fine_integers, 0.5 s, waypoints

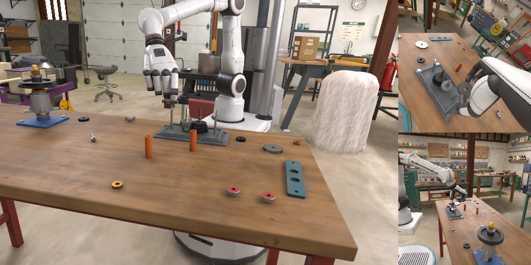R 539 -36 117, -8 9 -99, 74 67 0, 26, tips 24 34 156, 23 99 156, 9 64 89, -15 61 80, -31 60 72. Base. Camera 1264 430 334, -84 -41 -35, -46 89 5
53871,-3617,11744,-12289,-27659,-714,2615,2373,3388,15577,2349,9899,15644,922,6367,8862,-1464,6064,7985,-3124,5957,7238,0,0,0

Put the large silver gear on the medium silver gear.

51062,1472,10710,-11605,-27871,-750,1115,2521,5359,14822,2659,8065,14899,925,6373,8857,-1422,6042,8002,-3060,5951,7225,5,-14,0
